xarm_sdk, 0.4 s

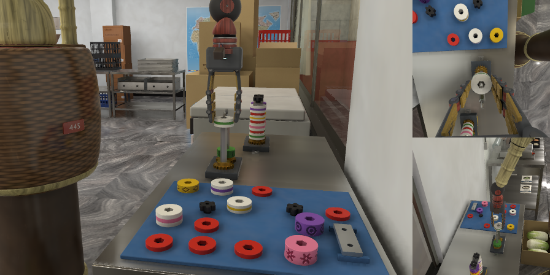R 450 305 172, 0 0 -100, -93 -37 0, 52. Base. Camera 935 -570 361, -51 82 -25, 85 53 0
arm.set_servo_cartesian([449.5, 305.0, 171.6, -179.9, 0.0, -68.6])
arm.set_gripper_position(335)
base.move(0.0, 0.0, 0.0)

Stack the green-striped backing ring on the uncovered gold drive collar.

arm.set_servo_cartesian([449.8, 305.2, 101.6, -179.8, 0.0, -68.5])
arm.set_gripper_position(277)
base.move(0.0, -0.1, 0.0)
